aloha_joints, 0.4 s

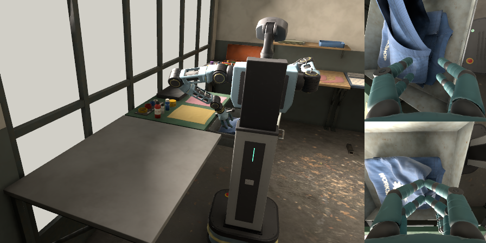R joints 99 9 -115 104 -87 65 100, 362 24 804, 0 -1 -100, -99 12 0, 0, tips 19 -8 129, 19 6 128, -19 6 128, -19 -8 129. L joints 17 83 -75 139 7 -30 90, 298 179 727, 43 -42 -80, -90 -9 -43, 47, tips 19 32 131, 19 -32 131, -19 -32 131, -19 32 131. Torso joints 635. Base. Camera -1498 42 1512, 88 23 -40, 27 -96 3
[0.292, 1.451, -1.315, 2.419, 0.123, -0.532, 1.564, 0.42, 0.019, 0.032, 0.131, 0.019, -0.032, 0.131, -0.019, -0.032, 0.131, -0.019, 0.032, 0.131, 1.719, 0.155, -2.008, 1.812, -1.521, 1.139, 1.738, 0.00, 0.019, -0.008, 0.129, 0.019, 0.006, 0.128, -0.019, 0.006, 0.128, -0.019, -0.008, 0.129, 0.635, 0.000, 0.000, 0.000]

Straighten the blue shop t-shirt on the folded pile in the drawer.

[0.155, 1.397, -1.294, 2.425, -0.358, -0.614, 1.906, 0.35, 0.019, 0.030, 0.132, 0.019, -0.027, 0.131, -0.019, -0.027, 0.131, -0.019, 0.028, 0.131, 1.732, 0.140, -1.980, 1.782, -1.489, 1.166, 1.715, 0.00, 0.019, 0.015, 0.114, 0.019, -0.027, 0.103, -0.019, -0.027, 0.102, -0.019, 0.026, 0.103, 0.635, 0.000, 0.000, 0.000]
